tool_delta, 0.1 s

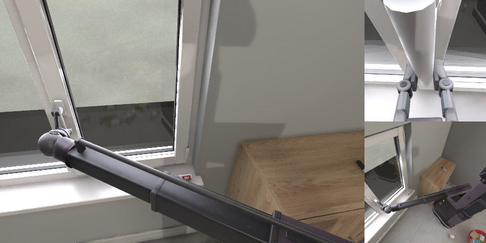R -426 614 695, -23 48 85, 96 -2 27, 16. Camera 960, 3 61 79, 100 -5 0

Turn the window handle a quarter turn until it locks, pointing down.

R501485502502500501484
